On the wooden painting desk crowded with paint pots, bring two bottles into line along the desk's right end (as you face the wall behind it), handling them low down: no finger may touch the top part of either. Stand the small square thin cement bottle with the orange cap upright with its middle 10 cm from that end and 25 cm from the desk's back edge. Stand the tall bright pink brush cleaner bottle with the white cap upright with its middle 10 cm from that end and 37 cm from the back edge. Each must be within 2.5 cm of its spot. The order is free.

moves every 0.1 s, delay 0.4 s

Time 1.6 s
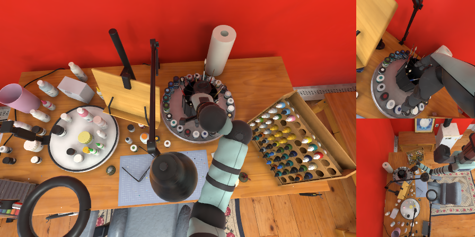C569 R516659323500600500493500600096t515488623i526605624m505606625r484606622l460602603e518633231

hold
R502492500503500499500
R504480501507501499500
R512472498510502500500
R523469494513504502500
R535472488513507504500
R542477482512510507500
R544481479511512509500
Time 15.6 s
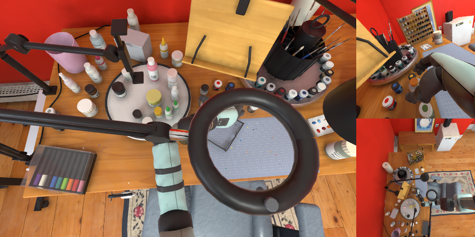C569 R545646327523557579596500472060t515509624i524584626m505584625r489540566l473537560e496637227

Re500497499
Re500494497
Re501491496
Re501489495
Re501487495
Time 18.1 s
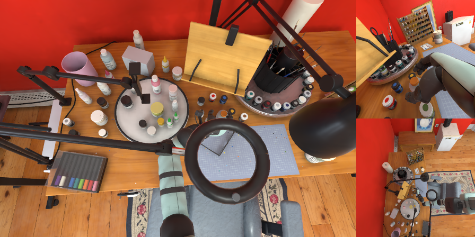C569 R545675327523557579596500472060t515509624i524584626m505584625r489540566l473537560e497639221

R504499501489502504500
R505499499488502504500
R504498500488502504500
R504499501488502504500
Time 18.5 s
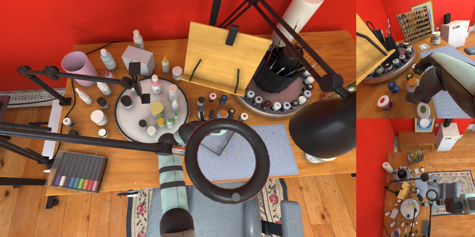C569 R546675326523565572595500470060t515509624i524584626m505584625r489540566l473537560e497638225

R504502501490502503500
R504506502491502502500
R504512503493501502500
R503516506
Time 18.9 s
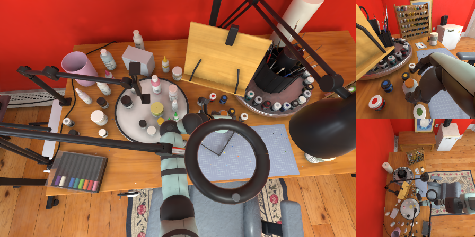C569 R548675326520578559595500468060t515509624i524584626m505584625r489540566l473537560e497633234

R503519504499500501500
R502518505
R502515506500500500500
R502514504
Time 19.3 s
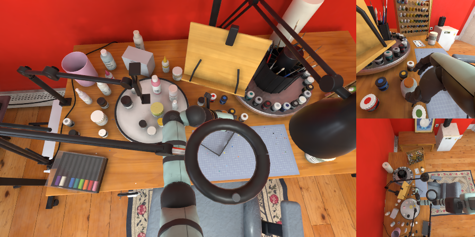C569 R550679327518586548594500465060t515509624i524584626m505584625r489540566l473537560e498628242

R501512503
R501509503
R501508503
R501507502
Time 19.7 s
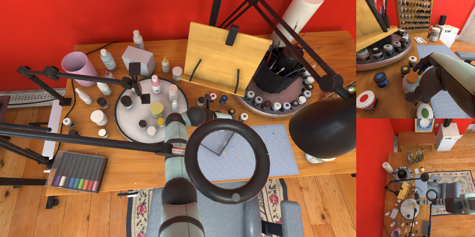C569 R551687329517586547594500465060t515509624i524584626m505584625r489540566l473537560e499626245

R500504501
hold
hold
Rt500502500i500499500m500498500
